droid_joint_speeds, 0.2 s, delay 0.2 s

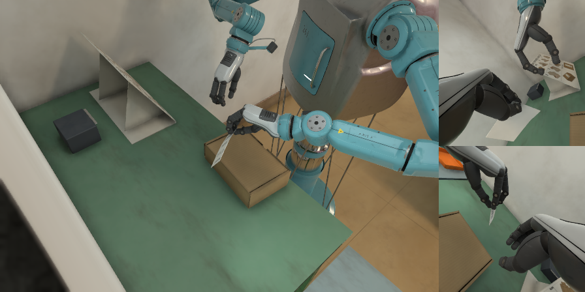R joints 72 12 -76 111 41 -84 56, 412 73 257, 1 2 -100, 81 58 2, 27, tips 15 26 125, 21 68 125, 4 68 126. L joints 11 74 -35 132 0 -16 64, 424 199 252, 48 -37 -79, -65 46 -61, 0, tips 16 -39 124, 22 -50 126, 4 -52 126. Torso joints 410. Base. Camera 639 766 849, -19 -64 -74, -96 27 2

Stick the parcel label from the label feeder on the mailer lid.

[0.04, 0.09, 0.05, -0.44, 0.81, 0.63, -1.44, 0.73, 0.000, 0.000, 0.000, 0.000, 0.000, 0.000, 0.000, 0.000, 0.000, -1.03, -1.25, 0.82, -0.21, -0.86, 1.19, -0.22, 1.00, 0.000, 0.000, 0.000, 0.000, 0.000, 0.000, 0.000, 0.000, 0.000, 0.000, 0.000, 0.000, 0.00]
